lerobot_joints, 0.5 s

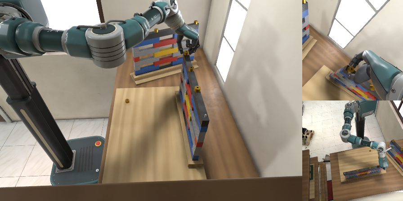R joints 90 27 -89 79 59 -70 58, 693 -58 299, -1 -1 -100, 100 -3 -1, 22, tips 14 28 124, 24 65 125, 6 65 125, -10 40 61, -21 40 54. Torso joints 770. Base. Camera 417 -797 743, 11 71 -70, 99 -17 -2
{"j1.pos": 90.2, "j2.pos": 27.4, "j3.pos": -89.3, "j4.pos": 79.0, "j5.pos": 59.1, "j6.pos": -70.1, "j7.pos": 58.4, "grip.pos": 23, "thumb_x.pos": 14.4, "thumb_y.pos": 28.1, "thumb_z.pos": 124.1, "index_x.pos": 23.8, "index_y.pos": 65.0, "index_z.pos": 125.2, "middle_x.pos": 6.0, "middle_y.pos": 64.9, "middle_z.pos": 125.3, "ring_x.pos": -9.8, "ring_y.pos": 40.4, "ring_z.pos": 60.9, "little_x.pos": -21.3, "little_y.pos": 39.9, "little_z.pos": 54.3, "t1.pos": 770.4, "forward.pos": 0.0, "left.pos": 0.0, "turn_left.pos": 0.0}

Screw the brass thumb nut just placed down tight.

{"j1.pos": 85.9, "j2.pos": 29.3, "j3.pos": -80.2, "j4.pos": 65.7, "j5.pos": 92.9, "j6.pos": -60.6, "j7.pos": -15.9, "grip.pos": 23, "thumb_x.pos": 14.7, "thumb_y.pos": 28.3, "thumb_z.pos": 124.1, "index_x.pos": 23.7, "index_y.pos": 64.6, "index_z.pos": 125.2, "middle_x.pos": 6.0, "middle_y.pos": 66.0, "middle_z.pos": 125.3, "ring_x.pos": -9.7, "ring_y.pos": 39.7, "ring_z.pos": 65.5, "little_x.pos": -21.2, "little_y.pos": 38.8, "little_z.pos": 59.1, "t1.pos": 766.8, "forward.pos": 0.0, "left.pos": 0.0, "turn_left.pos": 0.0}
